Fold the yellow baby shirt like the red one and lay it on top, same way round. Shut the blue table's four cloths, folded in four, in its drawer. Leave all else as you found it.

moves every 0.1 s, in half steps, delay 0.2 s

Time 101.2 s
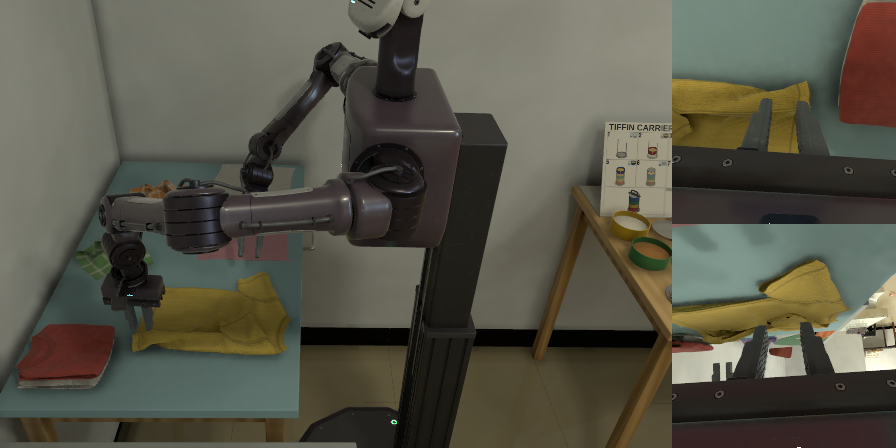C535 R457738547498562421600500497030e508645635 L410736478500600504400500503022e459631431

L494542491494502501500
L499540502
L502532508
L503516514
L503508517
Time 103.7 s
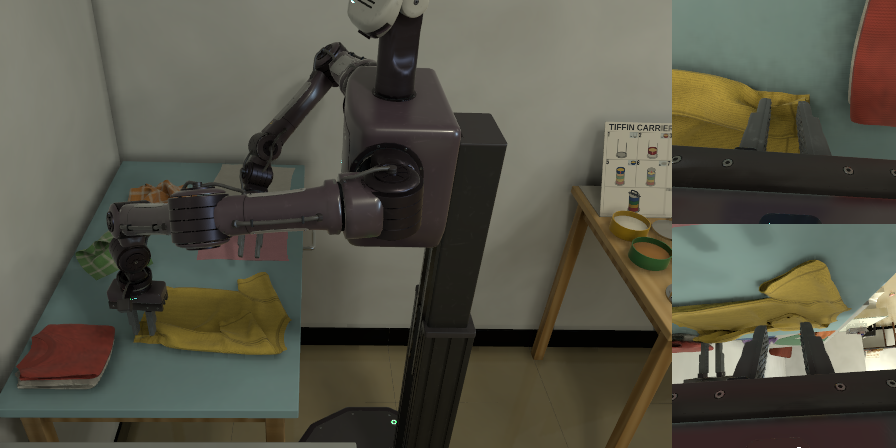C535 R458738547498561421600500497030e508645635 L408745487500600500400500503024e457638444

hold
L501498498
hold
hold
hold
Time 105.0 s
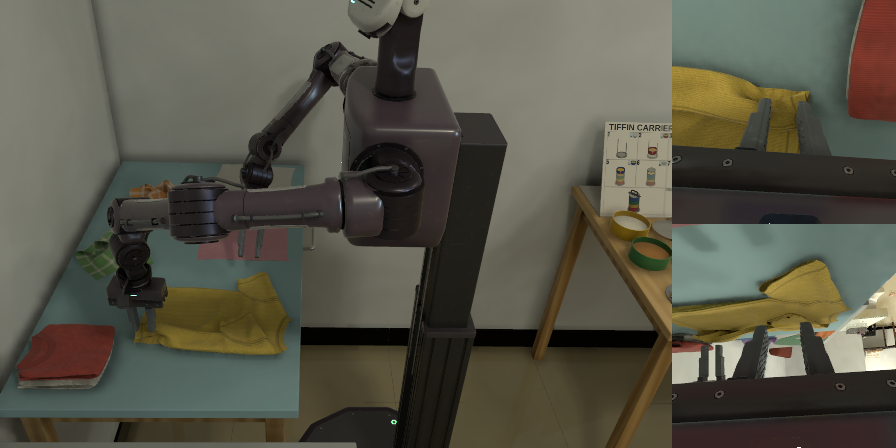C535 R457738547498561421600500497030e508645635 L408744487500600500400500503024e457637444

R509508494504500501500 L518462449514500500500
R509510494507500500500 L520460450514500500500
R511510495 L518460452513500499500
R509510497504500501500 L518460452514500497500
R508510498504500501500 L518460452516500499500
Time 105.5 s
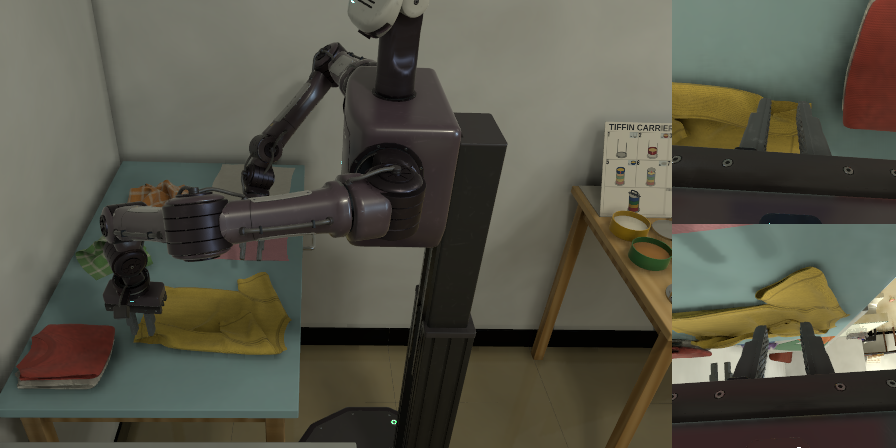C535 R459741546498565424600500497030e507645635 L412736476500599511400499503024e462630422

R508510496506500499500 L517462451514500500500
R509510494506500499500 L517462451513500499500
R509508494504500501500 L517464454513500499500
R507504497 L512478472
L507492490
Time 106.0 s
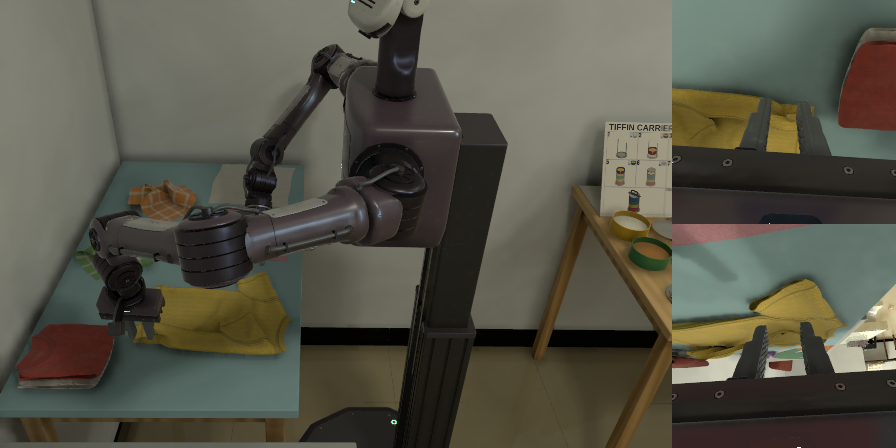C535 R461744545498568427600500497030e506646634 L417724462501597525400500503024e473626405

hold
hold
hold
hold
hold
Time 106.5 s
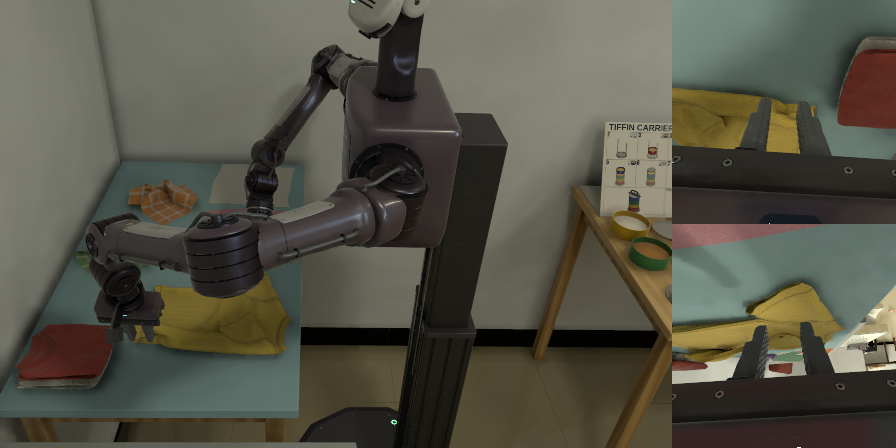C535 R461744545498568427600500497030e506646634 L417723461501597526400500503024e474626404

R502500497
R502500497
hold
hold
R507520493
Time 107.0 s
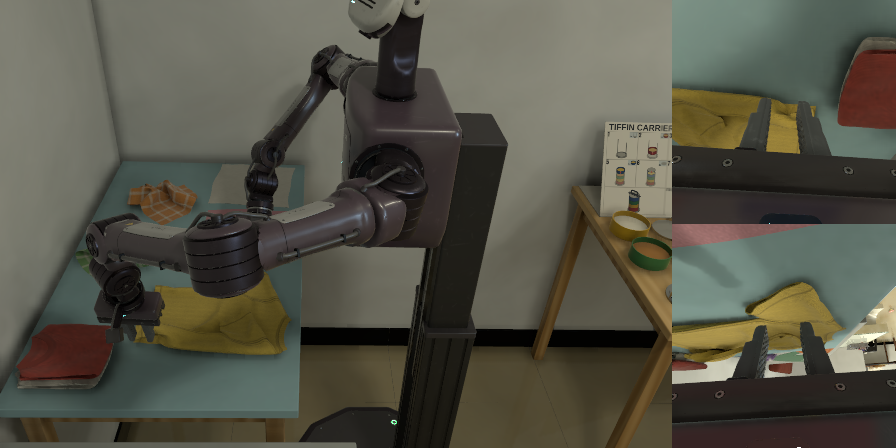C535 R461745545498568427600500497030e506647634 L417723461501597526400500503024e474626404

R511538488
R508530491
R502514497
R502508501
R503508499
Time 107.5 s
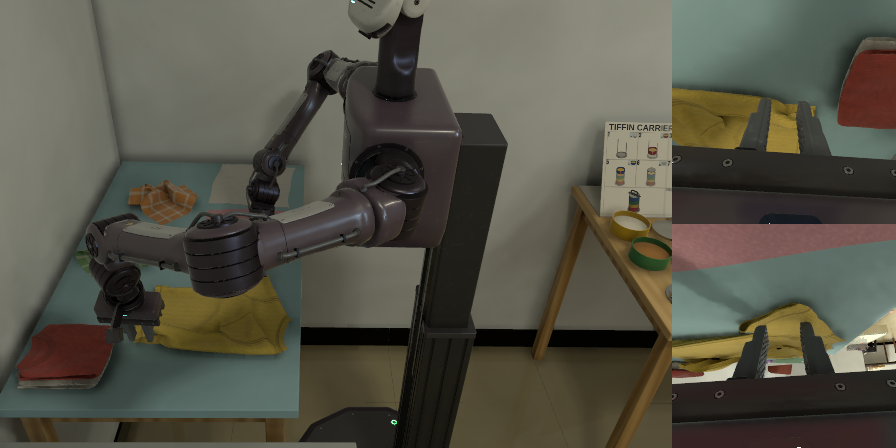C535 R462751543498568427600500497030e504650632 L417723461501597526400500503024e474626404

R503508499500500500497
R503506499500500500508
R503504499
hold
hold
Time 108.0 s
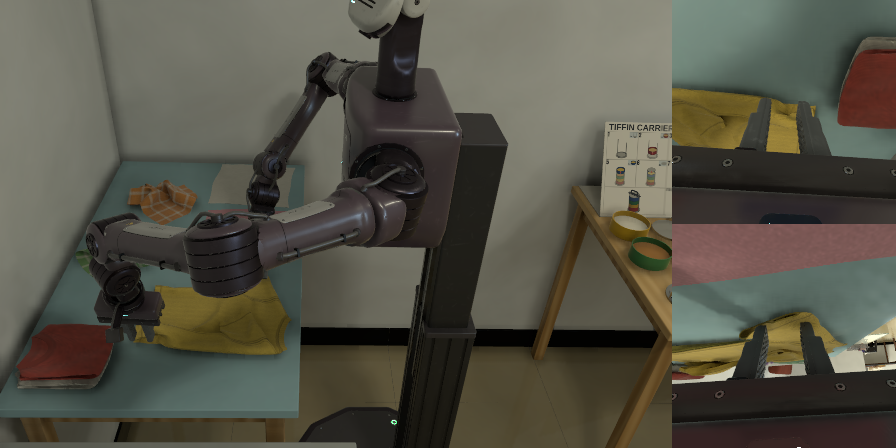C535 R462752543498568427600500497028e503651632 L417723461501597526400500503024e474626404

R503504499
hold
hold
R503504499503500499493
hold
R503504499500500500493
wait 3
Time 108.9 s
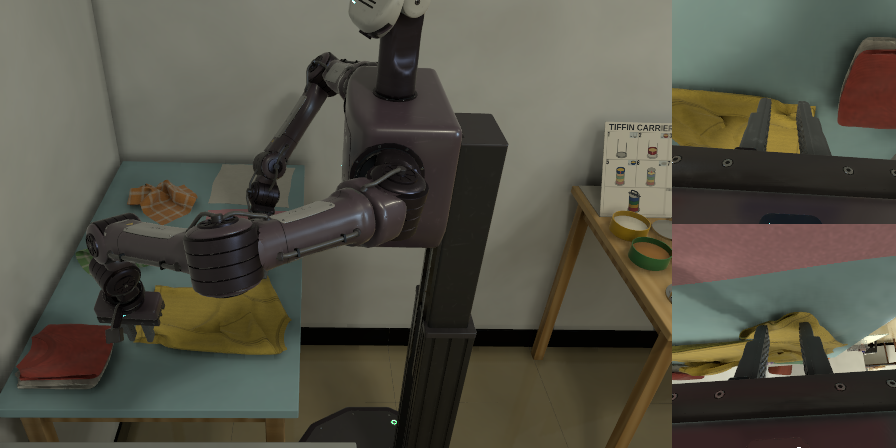C535 R462752543498568426600500497022e503651632 L417723461501597526400500503024e474626404

R504504501503500499494
hold
hold
hold
hold
hold
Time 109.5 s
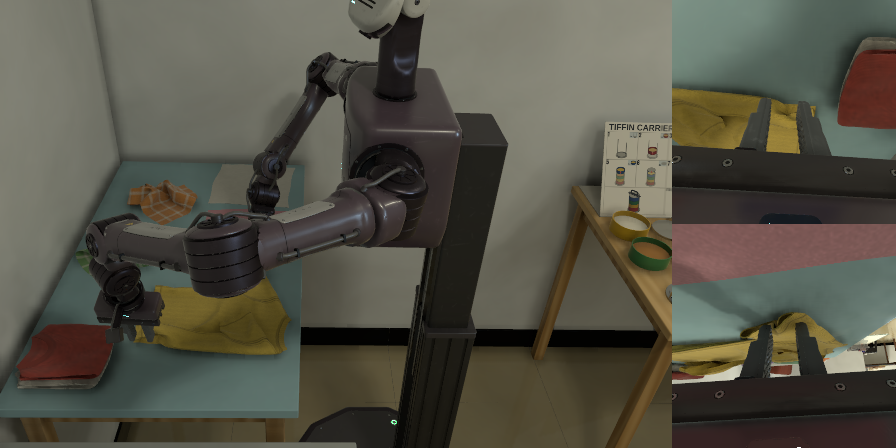C535 R462752543498568427600500497017e503651632 L417723461501597526400500503024e474626404

R504504501501500498494
hold
hold
hold
R504504501503500499497
hold
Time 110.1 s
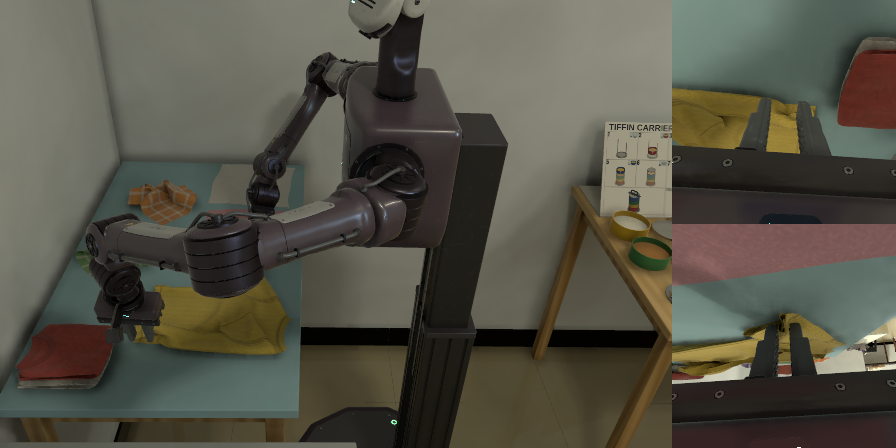C535 R462752543498568427600500497010e503651632 L417723461501597526400500503024e474626404

R504504501
R504504501500500500500
R504504501500500500495
hold
hold
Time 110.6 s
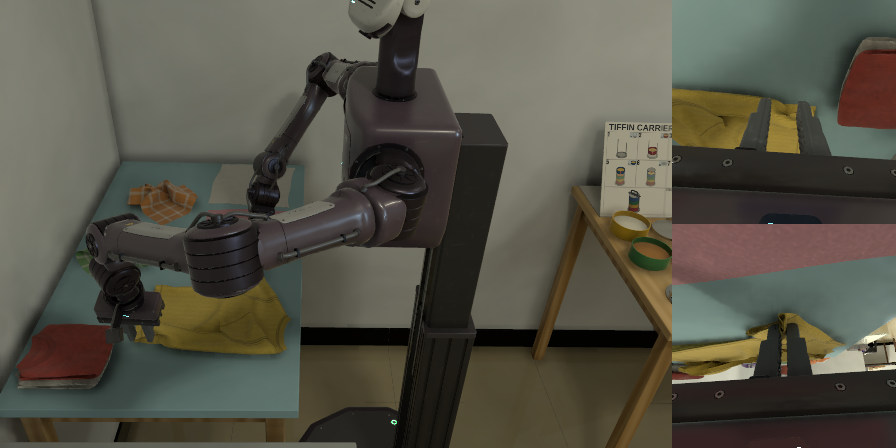C535 R462752543498568426600500497003e503651632 L417723461501597526400500503024e474626404

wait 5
R506496499506500499500
R505482496513500499500
R503468492517500500500
R502464489519500501500
R502464489520500499500
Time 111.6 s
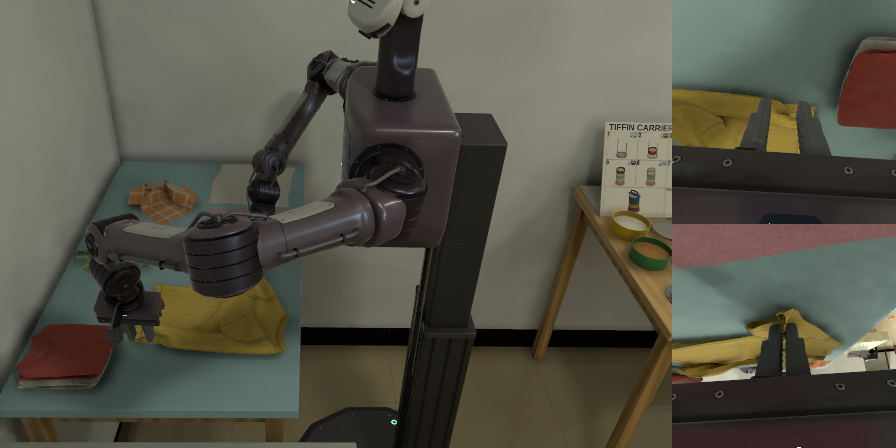C535 R463748542498575434600500497003e504649633 L417723461501597526400500503024e474626404

R501464491518500498500
R502468487517500500500
R504472481520500499500e468494490
R503472478523500499500
R501474477524500500500
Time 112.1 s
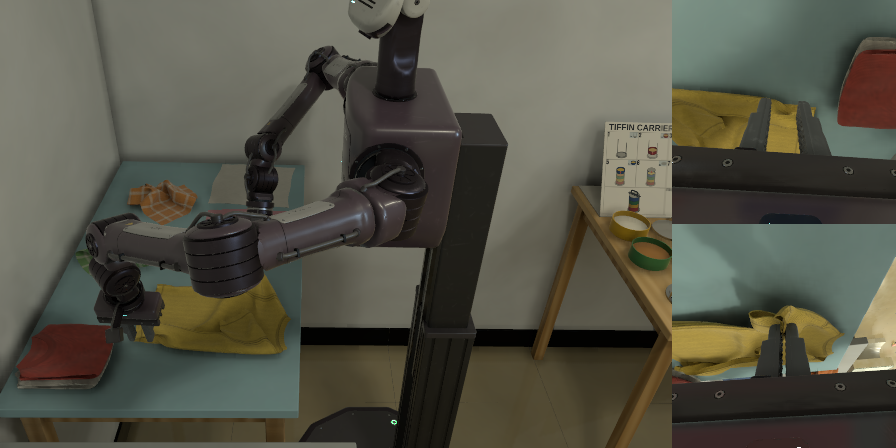C535 R463740539499585447600500497003e500646632 L417723461501597526400500503024e474626404

R501474477524500500500
R501474477523500499500
R501478484517500500500
R502490494
hold
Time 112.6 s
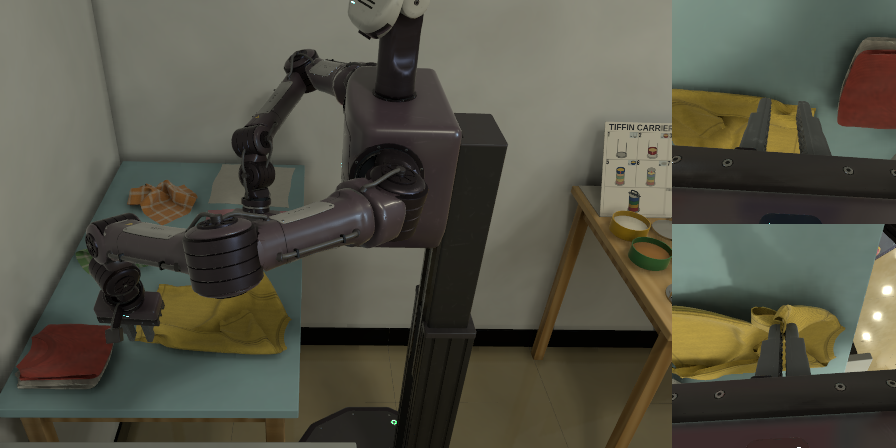C535 R463733533499594465600500497003e487647625 L417723461501597526400500503024e474626404

hold
L502498501
hold
hold
R502500501
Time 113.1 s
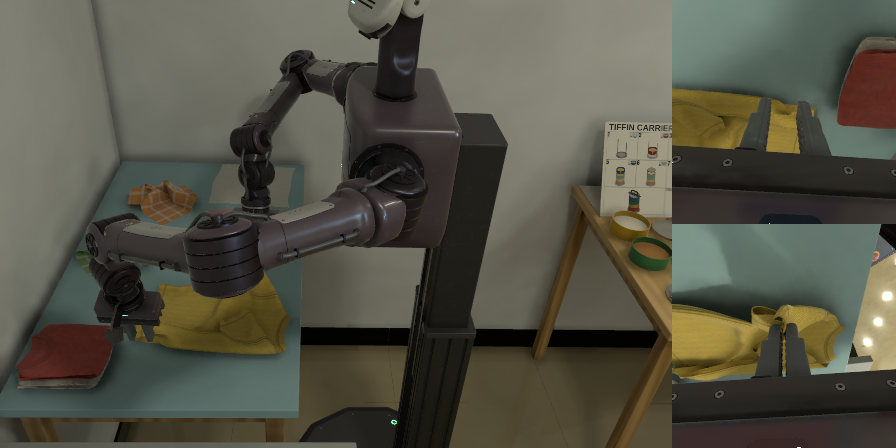C535 R463733533499594466600500497003e486647624 L417723461501597526400500503024e474626404

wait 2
R503500499
hold
R502494494506500499500
R502482487514500500500
R501478477520500502500
R502482470520500499500
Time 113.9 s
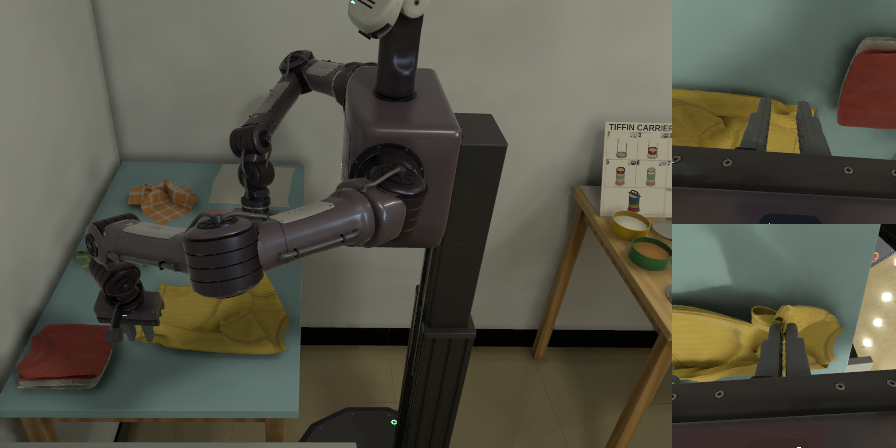C535 R463732532500595469600499497003e482647622 L417723461501597526400500503024e474626404

R499488466517500500500e432490429
R502490465517500500500e433476425
R504488466517500500500e439474419
R503488468517500500500e446468419
R503490468517500500500e452462414
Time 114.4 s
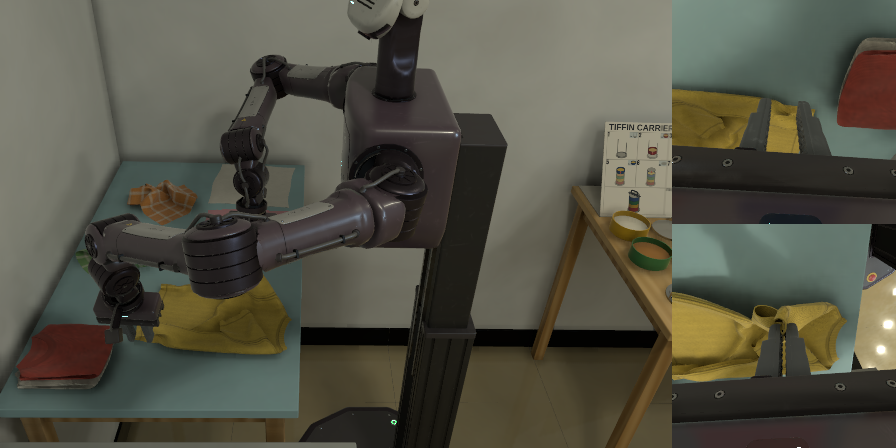C535 R463728524500599486600500497003e464643602 L417723460501597526400500503024e474626404

R501490467517500500500e460460414
R501494467514500500500e470464414
R502504470513500499500e477470424
R503512471512500501500e483472425
R503514471510500500500e489476427
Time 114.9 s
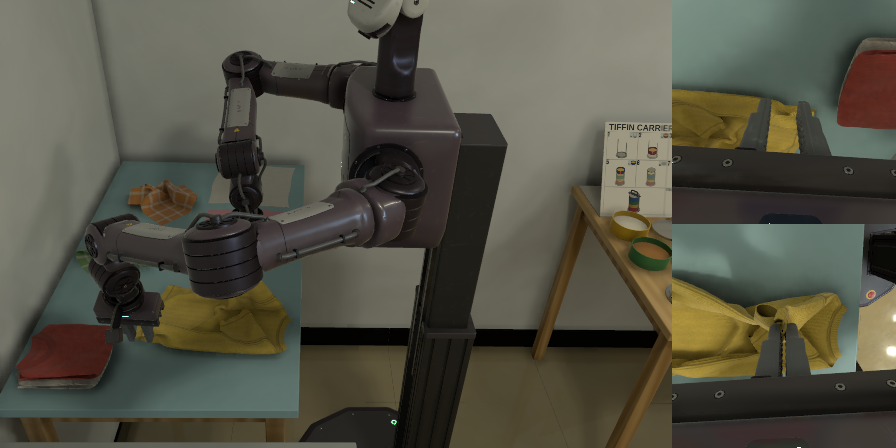C535 R463727513500600503600500497003e454633579 L417723460501597526400500503024e474626404

R503514471510500500500e494478428
R502514472510500500500e498480428
R502514472512500501500e502482426
R500514471512500501500e507484422
R502518472510500500500e510494429
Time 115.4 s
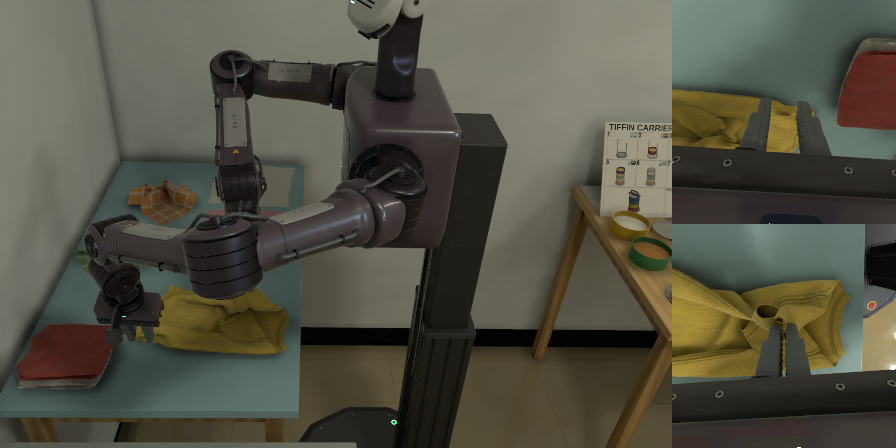C535 R463731506501599513600500497003e453627558 L417723460501597526400500503024e474626404

R501524474507500500500
R501532474507500500500
R501534474509500501500
R501534474509500501500
R502532472507500500500
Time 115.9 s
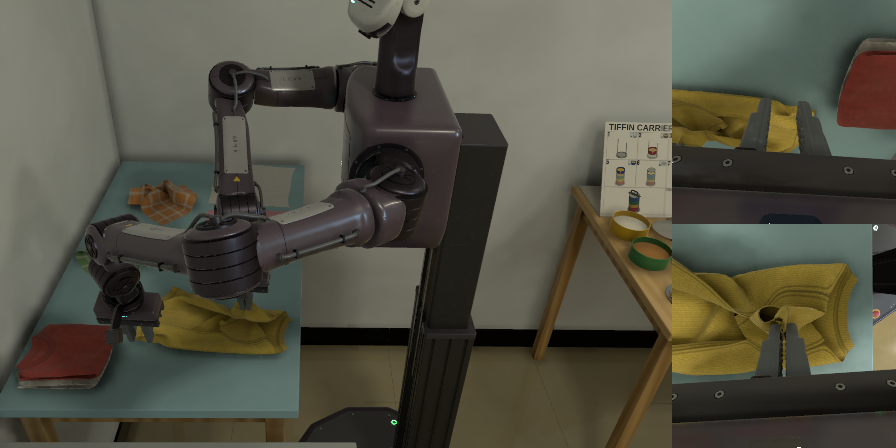C535 R462738498501597522600500497003e456630541 L417723460501597526400500503024e474625404

R504524481506500499500
R503510492
hold
hold
hold
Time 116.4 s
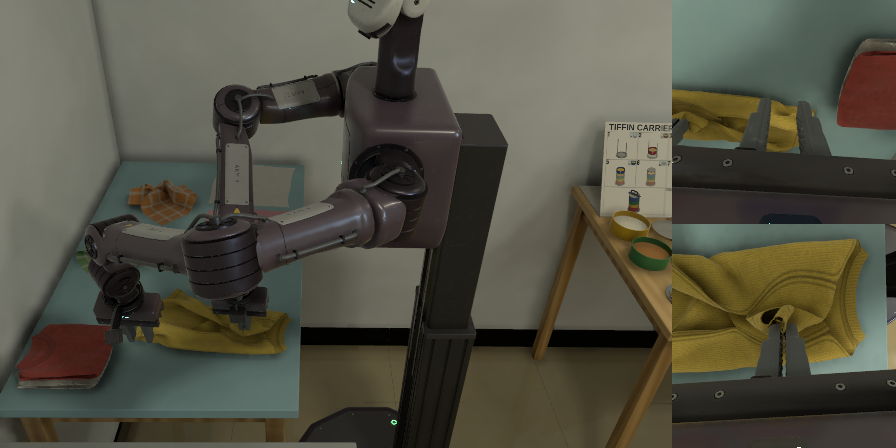C535 R463744492501596528600499497003e459635533 L417723460501597526400500503024e474625404

hold
hold
R503502507
R503506514
R502506518
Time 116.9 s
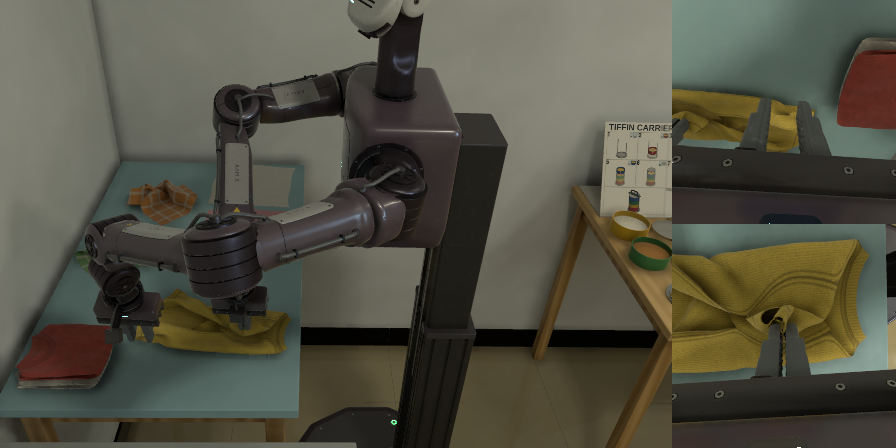C535 R462744492501596527600499497003e459635534 L417723460501597526400500503024e474625404

R501504516502500501510
R503502509502500501507
R502500504
hold
hold
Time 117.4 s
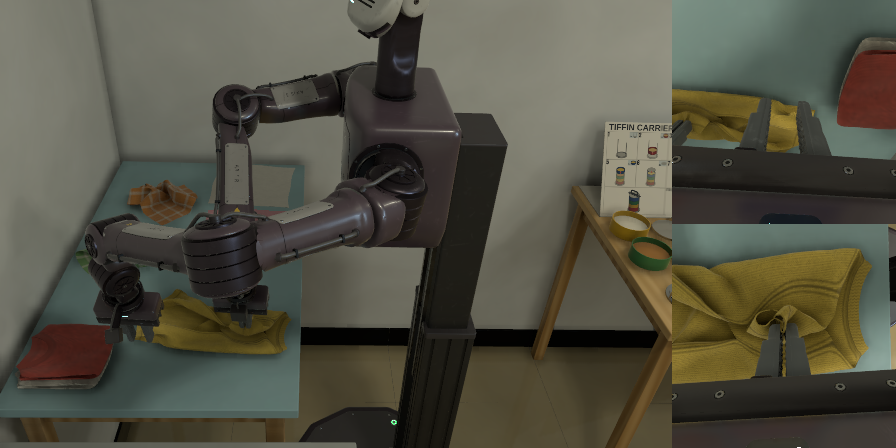C535 R463746495501596528600500497003e458636535 L417723460501597526400500503024e474625404

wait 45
R503498502500500500510
hold
hold
hold
hold
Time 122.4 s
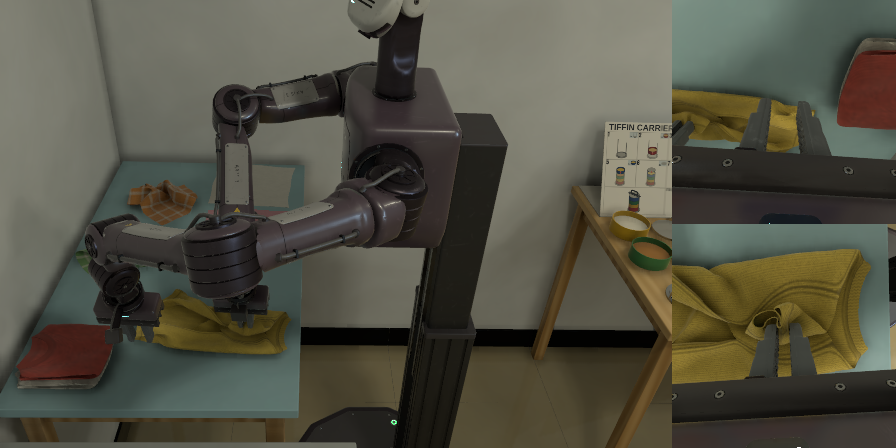C535 R463746495501596528600500497020e458636535 L417723460501597526400500503024e474625404

hold
R502500501497500501509
hold
R501496503
R503480499497500501500
